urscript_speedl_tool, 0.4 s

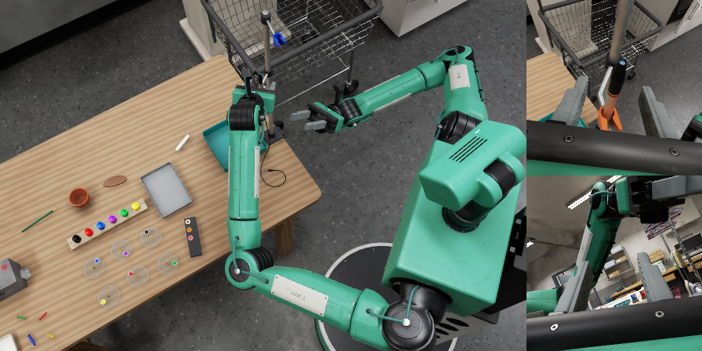R 60 1202 713, -72 -53 -45, -65 28 71, 50. L -50 1163 812, 18 52 84, 98 0 -21, 56. Camera 1628, -4 91 41, 100 4 0

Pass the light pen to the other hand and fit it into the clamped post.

speedl(in_tool([0.000, 0.000, 0.000, 0.00, 0.00, 0.00]), a=5) # right
rq_move(140) # right
speedl(in_tool([-0.045, -0.001, -0.095, 0.00, -0.01, 0.00]), a=5) # left
rq_move(125) # left
